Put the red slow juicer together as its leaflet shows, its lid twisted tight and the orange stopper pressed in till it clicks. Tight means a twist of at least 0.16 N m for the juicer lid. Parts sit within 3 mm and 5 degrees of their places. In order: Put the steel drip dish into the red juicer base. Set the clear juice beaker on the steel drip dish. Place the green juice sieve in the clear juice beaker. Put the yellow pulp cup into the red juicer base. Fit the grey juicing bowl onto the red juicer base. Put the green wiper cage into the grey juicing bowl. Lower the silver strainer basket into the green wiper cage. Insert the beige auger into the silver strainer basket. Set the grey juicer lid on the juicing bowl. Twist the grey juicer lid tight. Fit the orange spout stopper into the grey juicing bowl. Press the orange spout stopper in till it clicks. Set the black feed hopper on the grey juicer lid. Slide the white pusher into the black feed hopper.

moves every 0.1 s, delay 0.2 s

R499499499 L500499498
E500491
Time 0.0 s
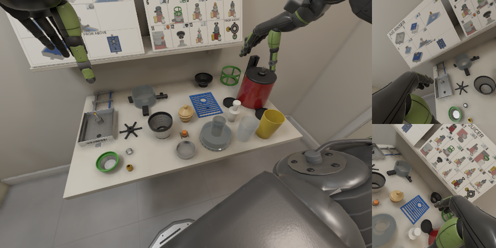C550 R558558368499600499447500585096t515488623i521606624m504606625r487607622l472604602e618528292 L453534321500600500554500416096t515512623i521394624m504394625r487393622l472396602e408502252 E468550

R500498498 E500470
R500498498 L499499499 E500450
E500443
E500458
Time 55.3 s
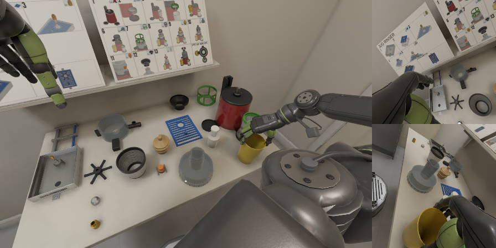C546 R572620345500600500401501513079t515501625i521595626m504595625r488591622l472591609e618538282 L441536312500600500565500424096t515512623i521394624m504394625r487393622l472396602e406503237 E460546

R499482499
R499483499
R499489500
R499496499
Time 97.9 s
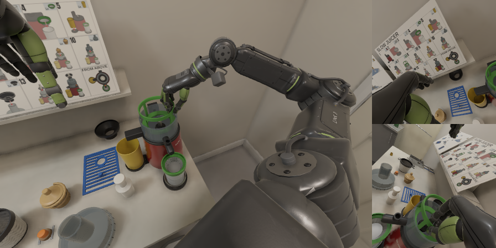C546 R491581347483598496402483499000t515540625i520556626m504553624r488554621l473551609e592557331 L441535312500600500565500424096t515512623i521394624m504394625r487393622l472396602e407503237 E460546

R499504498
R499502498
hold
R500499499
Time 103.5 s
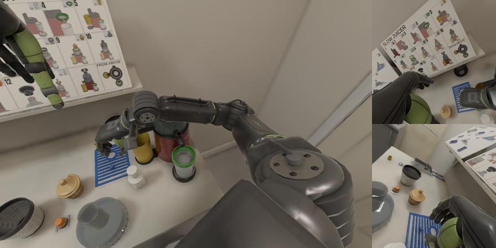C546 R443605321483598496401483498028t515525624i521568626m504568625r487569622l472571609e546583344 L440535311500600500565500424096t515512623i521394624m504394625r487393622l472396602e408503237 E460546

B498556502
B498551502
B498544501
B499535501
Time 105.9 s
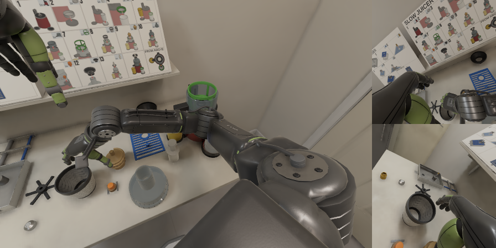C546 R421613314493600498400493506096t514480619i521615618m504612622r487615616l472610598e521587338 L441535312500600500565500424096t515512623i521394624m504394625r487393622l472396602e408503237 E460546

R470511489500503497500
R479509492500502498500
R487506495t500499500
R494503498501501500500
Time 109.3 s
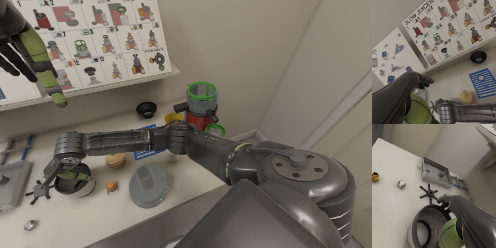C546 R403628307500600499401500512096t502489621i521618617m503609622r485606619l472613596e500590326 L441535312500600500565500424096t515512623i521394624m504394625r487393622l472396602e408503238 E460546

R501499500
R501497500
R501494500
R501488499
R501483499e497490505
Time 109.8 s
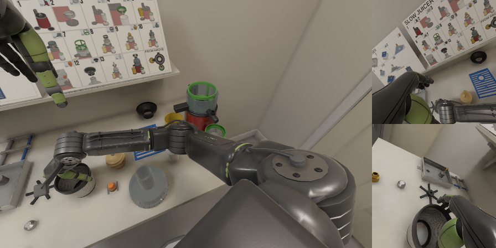C546 R403628307501600499401501512096t503490621i521618617m502609622r485606619l471614596e500590326 L441535312500600500565500424096t515512623i521394624m504394625r487393622l472396602e408503238 E460546

R500480499
R501482500
R501488499
hold
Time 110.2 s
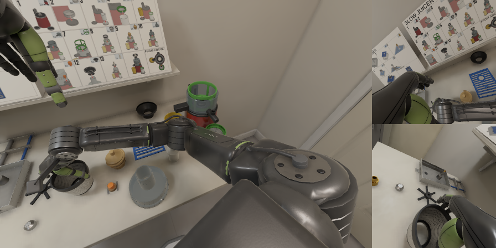C546 R403622307500600499401501512096t503490621i521618617m502609622r484606619l471614595e499586328 L441535312500600500565500424096t515512623i521394624m504394625r487393622l472396602e408503237 E460546

hold
hold
R508491501500499501500
R516483504
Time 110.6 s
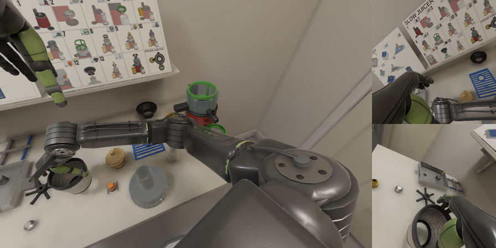C546 R403619307500600499401501512096t503490621i521618617m502609622r484606619l471614595e499585328 L441535312500600500565500424096t515512623i521394624m504394625r487393622l472396602e408503237 E460546

R525475508500498502500
R531471510500497502500
R537467514500497502500
R540466517500497502500
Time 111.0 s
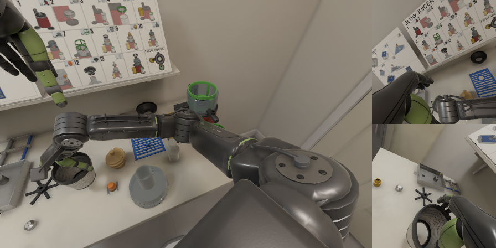C546 R411611310498600499400498509096t503490621i521618617m502609622r484606619l471614595e504584332 L441535312500600500565500424096t515512623i521394624m504394625r487393622l472396602e408503237 E460546

R540468519
R541470521500498500500
R541472523500498500500
R541473525e539484513
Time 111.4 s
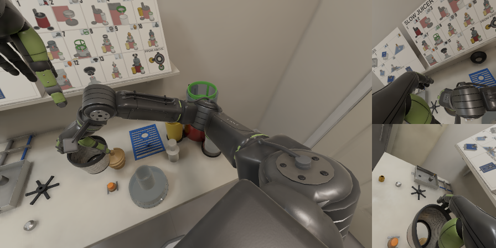C546 R425599317495600499400495506096t503490621i521618617m502609622r484606619l471614595e518580341 L441535312500600500565500424096t515512623i521394624m504394625r487393622l472396602e408503237 E460546

R540474526
R540474527
R539475527500500499500
R539474528500501499500
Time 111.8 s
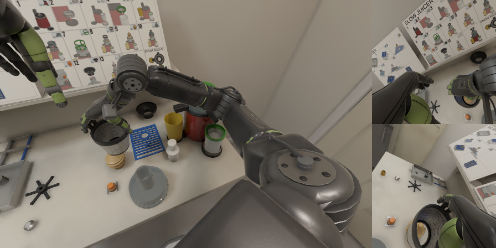C546 R445587330494600499400494505096t503490621i521618617m502609622r484606619l471614595e535574346 L441535312500600500565500424096t515512623i521394624m504394625r487393622l472396602e408503237 E460546

R539475527500501498500
R538475527500501498500
R539474528
R538475527500501499500
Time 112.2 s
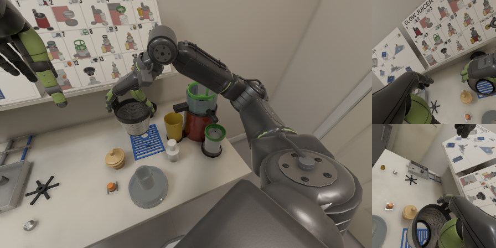C546 R460577341495600499400495506096t503490621i521618617m502609622r484606619l471614595e551568347 L441535312500600500565500424096t515512623i521394624m504394625r487393622l472396602e408503237 E460546

R538475527500501498500
R539475528500502498500
R539478527
R540480528500501499500
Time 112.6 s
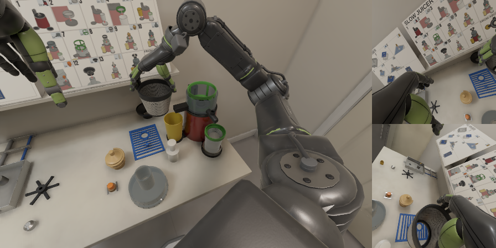C546 R479565356497600499400497507096t503490621i521618617m502609622r484606619l471614595e563562346 L441535312500600500565500424096t515512623i521394624m504394625r487393622l472396602e407503237 E460546

R541484529500501499500
R542488530500502499500
R541495530
R540501529501501498500
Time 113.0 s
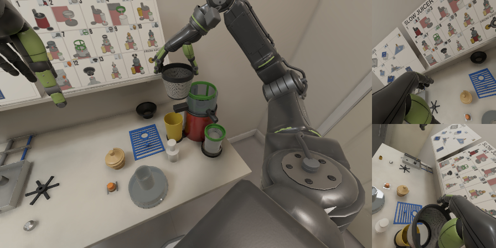C546 R497558370498600499400498509096t503490621i521618617m502609622r484606619l471614595e571558344 L441535312500600500565500424096t515512623i521394624m504394625r487393622l472396602e407503237 E460546

R535506525e514497493
R528508520500501499500e513497493
R520507514
R513504508
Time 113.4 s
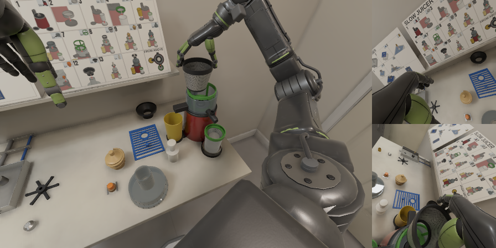C546 R514560382500600499401500511096t503490621i521618617m502609622r484606619l471614595e578557340 L441535312500600500565500424096t515512623i521394624m504394625r487393622l472396602e407503237 E460546

R506501503
hold
R500499498
hold
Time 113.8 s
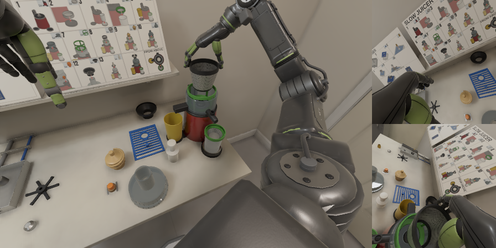C546 R519562386500600499401500512096t503490621i521618617m502609622r484606619l471614595e581556339 L441536312500600500565500424096t515512623i521394624m504394625r487393622l472396602e407503237 E460546

hold
R499500498
R498502498
R499507498
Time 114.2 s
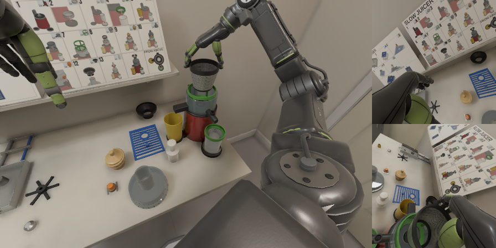C546 R519562386500600499401500512096t503490621i521618617m502609622r484606619l471614595e581556339 L441536312500600500565500424096t515512623i521394624m504394625r487393622l472396602e407503237 E460546

R500511498
R500518498
R500523498
R500526498
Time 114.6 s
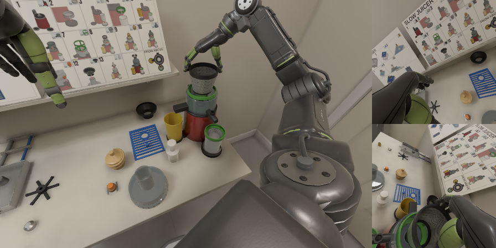C546 R519567386500600499401500512096t503490621i521618617m502609622r484606619l471614595e583557338 L441536312500600500565500424096t515512623i521394624m504394625r487393622l472396602e407503237 E460546

R500525498
R500521498
R499516499
R499511499
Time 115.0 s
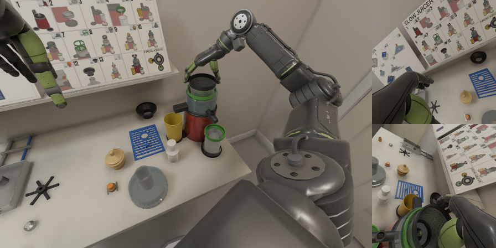C546 R519579386500600499401500512096t503490621i521618617m502609622r484606619l471614595e588558334 L441536312500600500565500424096t515512623i521394624m504394625r487393622l472396602e407503237 E460546

R500507498
R500503498
R500501498
hold
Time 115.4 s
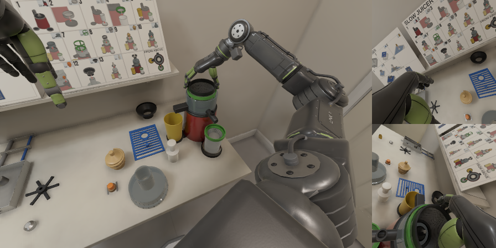C546 R519584386500600499401500512096t503490621i521618617m502609622r484606619l471614595e590558333 L441536312500600500565500424096t515512623i521394624m504394625r487393622l472396602e407503237 E460546

hold
R500500499t499511503m500494501r500494501l500501499
Rt500501500m500500501r500500501l500501500
Rt500498499i500502499m500502499r500502500l500502498
Rt500496498i500505497m500504497r500504500l500504496
Rt500491495i500510492m500511492r501514493l500505495
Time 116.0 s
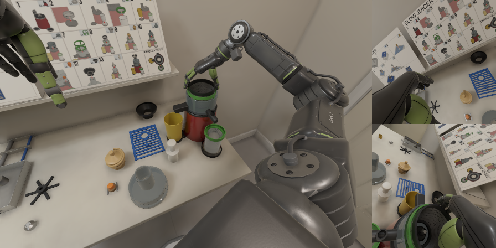C546 R519584386500600499401500512096t503488621i521618617m502610622r484607619l471614595e590559333 L441536312500600500565500424096t515512623i521394624m504394625r487393622l472396602e407503237 E460546

Rt506484491i500505495m501512492r502517490
Rt507486493i500501498r502511492
Rt511491496m501504498r502506495l500502499
Rt507497499
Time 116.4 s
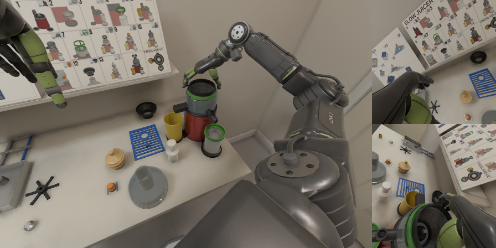C546 R519585386500600499401500512096t504479617i521626611m502620615r485619614l471619590e590559333 L441536312500600500565500424096t515512623i521394624m504394625r487393622l472396602e407503237 E460546

Rt508498498m501501500
Rt499499498
Rt500499499
R499495498
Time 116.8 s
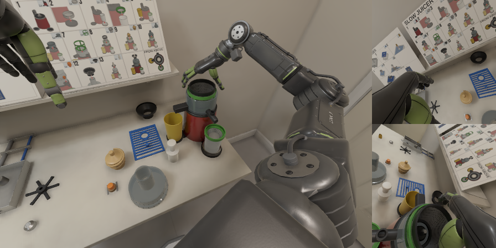C546 R519585386500600499401500512096t515470613i521624612m503624613r487625609l471619590e590559333 L441536312500600500565500424096t515512623i521394624m504394625r487393622l472396602e407503237 E460546

R499489498
R500484498
R500481498
R500484499
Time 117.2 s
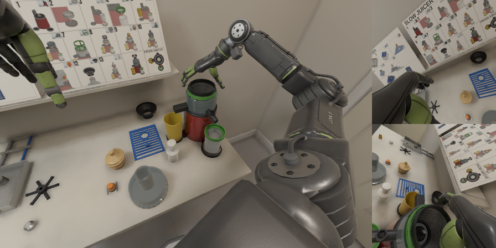C546 R519583386500600499401500512096t515469612i521624612m504624613r487625609l471619590e589559333 L441536312500600500565500424096t515512623i521394624m504394625r487393622l472396602e407503237 E460546

R500492499
hold
hold
hold
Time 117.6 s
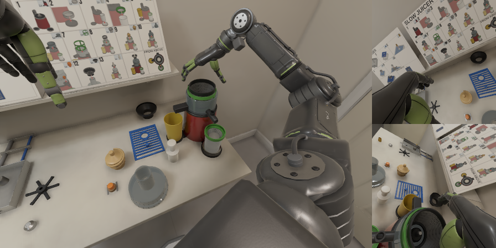C546 R519577386500600499401500512096t515469612i521624612m504624613r487625609l471619590e587559335 L441536312500600500565500424096t515512623i521394624m504394625r487393622l472396602e407503237 E460546

hold
R499498498
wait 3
R493498491500501500500t500507505i500489508m500488508r500489508l501488510 L493500492
R485498483500502499500t500512507 L486502485
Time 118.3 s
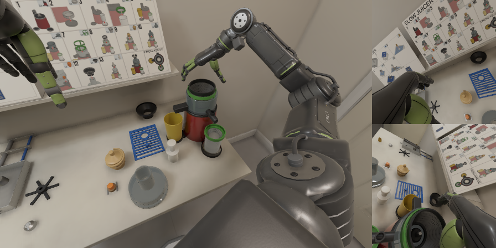C546 R519577386500600499401500512096t515469612i521624612m504624613r487625609l471619590e587559335 L441536312500600500565500424096t515512623i521394624m504394625r487393622l472396602e407503237 E460546

R477498476501502499500t500512507i500488508m500488508r500488508l501488509 L478504477
R469500472500502499500i500488507m500489506r500488506l500489507 L472505472
R464504471500502499500i500489506m500489504r500489505l500490505 L468505469
R461509472500502500500t500503502i500488504m500489503r500490503l500490505 L466506468
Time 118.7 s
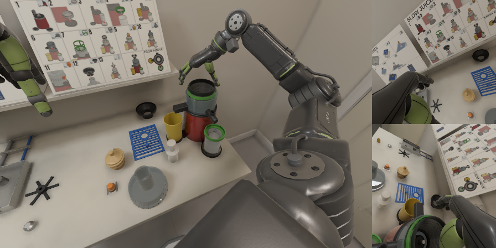C546 R512577380501600500401501514096t515479618i521614620m504613621r487614617l473605601e587559334 L435537306500600500565500424096t515512623i521394624m504394625r487393622l472396602e401505231 E460546

R460513474t500507503i500488502m500490501r500489501l500492503 L466506468e480513462
R460516476t500512504i500487500m500488500r500488500l500490503e480511510 L467506467e482514460
R459518478500500501500t500513503i500489500m500488500r500488500l500484501 L467506466e484517460
R459519479i500490500m500488500r500488500l500486501 L467505467e486519461
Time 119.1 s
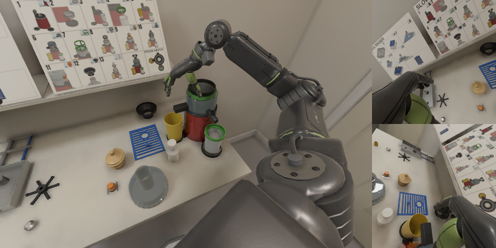C546 R498580369502600499401502516096t515483621i521601626m504601625r487603622l472594607e581563338 L423540295500600500565500424096t515512623i521394624m504394625r487393622l472396602e391511216 E460546

R459520479t500514500i500488500m500488500r500488500l500490500 L471505472e490517466
R459520480501499501500t500512500i500489500m500488500r500488500 L476504477
R460520481t500511500i500489500m500488500r500488500 L483503483
R460521481500499502500t500512500i500495500m500495500r500495500 L489501488
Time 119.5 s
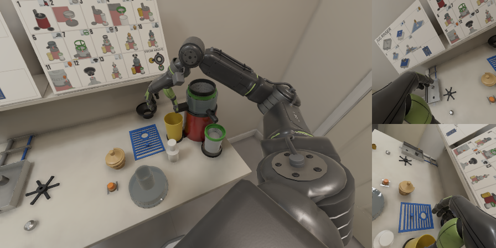C546 R478590359501600499401501516071t515499625i521584626m504585625r487585622l472577609e570569343 L408543280500600500565500424096t515512623i521394624m504394625r487393622l472396602e386519199 E460546

R460521481500499502500t500512500i500495500m500495500r500495500 L495500494500501501500
R461521481t500511500
R461520481500499501500t500503499i500495499m500496499 L501499499500500500500
R460521481t500503500i500499500m500499500
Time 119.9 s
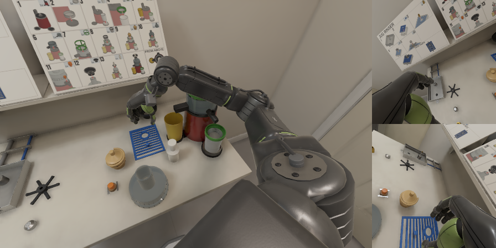C546 R460600350500600499401500515045t515514624i521574626m504575625r487575622l472575609e555577345 L402544275500600500564500424096t515512623i521394624m504394625r487393622l472396602e385522193 E460546

R460521481501499501500t500506499i500497499m500498499
R461521481501499502500t501515498i500494499m500497500
R466518484t500501500i500501500m500501500
R473514487500499501500
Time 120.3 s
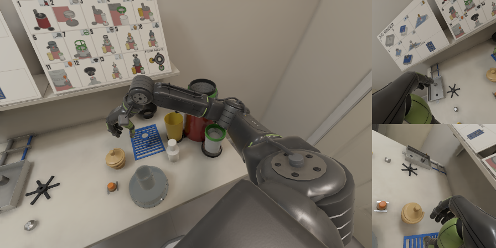C546 R442609342499600499401499513036t515520624i521571625m504572625r487573622l472575609e539583343 L402544275500600500564500424096t515512623i521394624m504394625r487393622l472396602e385522192 E460546

R481509490
R487506493
R494503496
hold
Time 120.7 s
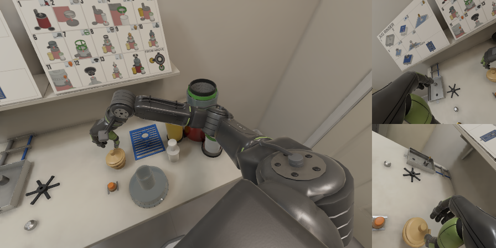C546 R429616336498600499401498512034t515523624i521572625m504572625r487573622l472575609e528587340 L402544275500600500564500424096t515512623i521394624m504394625r487393622l472396602e385522193 E460546

hold
hold
hold
hold
R502499501 L502498499
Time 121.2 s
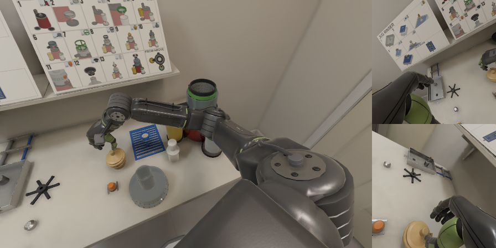C546 R428617335498600499401498512035t515522624i521572625m504573625r487573622l472575609e526588340 L402544275500600500564500424096t515512623i521394624m504394625r487393622l472396602e385522193 E460546

R503499501
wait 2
R501499500
R501500500
R501505500
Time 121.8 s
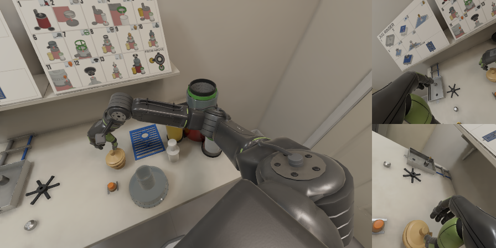C546 R428617335498600499401498512035t515522624i521572625m504573625r487573622l472575609e527588340 L402544274500600500564500424096t515512623i521394624m504394625r487393622l472396602e385522192 E460546

R501512500
R501516500
R501516499
R501513499
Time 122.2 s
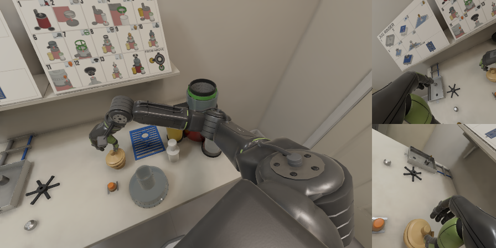C546 R428621336498600499401498512035t515522624i521572625m504573625r487573622l472575609e527589339 L402544274500600500564500424096t515512623i521394624m504394625r487393622l472396602e385522193 E460546

R501509500e502501500
R501505500
hold
hold
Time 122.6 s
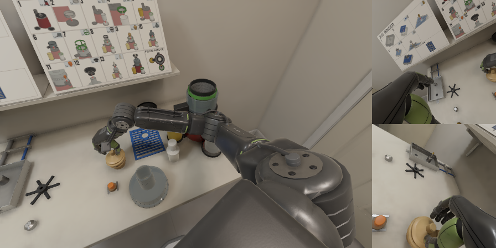C546 R428627335498600499401498512035t515522624i521572625m504573625r487573622l472575609e528591338 L402544274500600500564500424096t515512623i521394624m504394625r487393622l472396602e385522193 E460546

hold
Rt500504500i500496500m500495500r500495500l500496500
hold
Ri500496500r500495500l500496500
Rt500503500i500496500m500495500r500495500l500495500
Rt500503500i500496500r500495500l500495500
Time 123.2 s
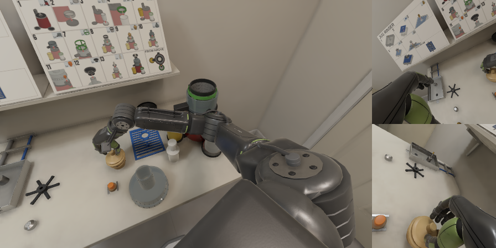C546 R428627336498600499401498512029t515524624i521569625m504569625r487569622l472572609e528591338 L402544274500600500564500424096t515512623i521394624m504394625r487393622l472396602e385522193 E460546

Rt500503500i500495500m500495500r500495500l500495500
Rt500503500i500495500m500495500r500495500l500494500
Rt500503500i500495500m500495500r500495500l500494500
Rt500504500i500495500m500495500r500495500l500494500
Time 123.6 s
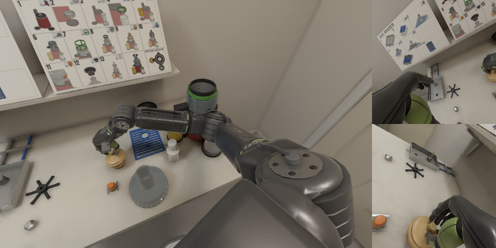C546 R428627336498600499401498512021t515528624i521564625m504564625r487564622l472567610e528591338 L402544274500600500564500424096t515512623i521394624m504394625r487393622l472396602e385522193 E460546

Rt500504500i500495500m500495500r500495500l500494500
Rt500499500i500495500m500495500r500495500l500494500
Ri500500499m500495500r500495500l501494500
Rt500507498i500496498m500499499r500496500l501497500
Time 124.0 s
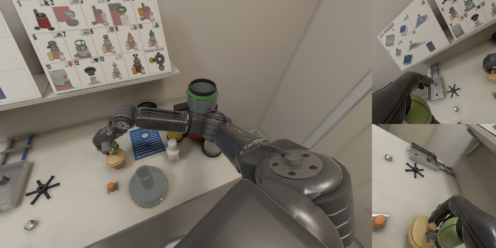C546 R428627336498600499401498512013t515530624i521559626m504558625r487558622l472559610e528591338 L402544274500600500564500424096t515512623i521394624m504394625r487393622l472396602e385522193 E460546

Rt501517496i500494498m500499499
Rt501518495i500493498m500499498
Rt501515496m500497498
Ri499491497m500495498r500499500l500499500
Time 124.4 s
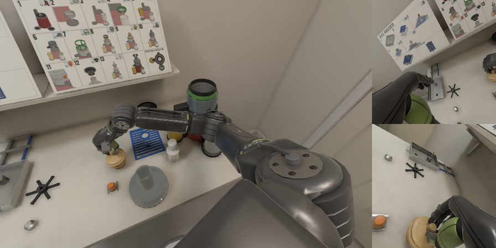C546 R428627336498600499401498512011t515531624i521558625m504557625r487552622l473554610e528591338 L402544274500600500564500424096t515512623i521394624m504394625r487393622l472396602e385522193 E460546

Rt501514496
R501498499
R501496499t502515495i499491497
R501491500i499490497
R501485500t502516494i499489496m501494497
R501481500t502518494i499488496
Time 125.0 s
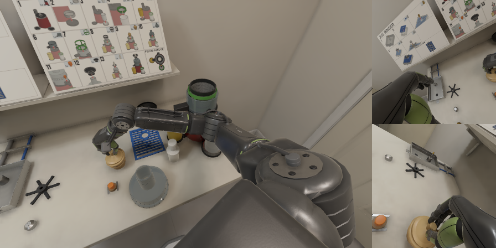C546 R428627335498600499401498512010t515532624i521558626m504557626r487551622l473553610e528591338 L402544274500600500564500424096t515512623i521394624m504394625r487393622l472396602e385522193 E460546

R501480499i499487495
R501484499
R501491500
hold
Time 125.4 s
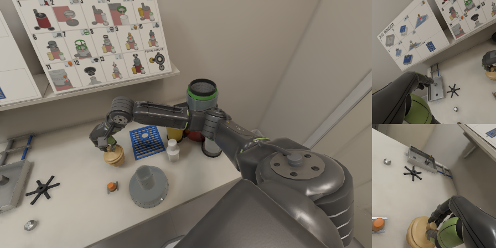C546 R428620335498600499401498512010t516533624i521558626m504557625r487551622l473553610e527588340 L403544274500600500564500424096t515512623i521394624m504394625r487393622l472396602e385522192 E460546

hold
R508492503
R515484507
R523476511500500501500
